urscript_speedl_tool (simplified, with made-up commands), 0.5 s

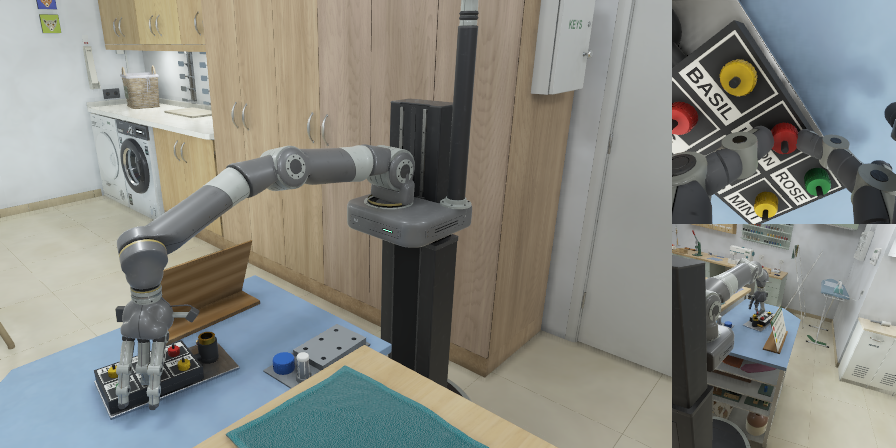R -403 675 938, -5 100 -1, 0 -1 -100, 18, tips 0 -21 173, 30 95 176, 0 20 176, -30 95 176. Base. Camera 737, -1 34 94, 100 1 0

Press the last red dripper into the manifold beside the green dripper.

speedl(in_tool([-0.007, 0.003, -0.092, 0.00, 0.00, 0.00]), a=5)
rq_move(247)
set_thumb([0.000, -0.036, 0.019])
set_index([0.000, 0.027, -0.015])
set_middle([0.000, 0.055, 0.038])
set_ring([0.000, 0.024, -0.014])
set_base([0.000, 0.000, 0.000])
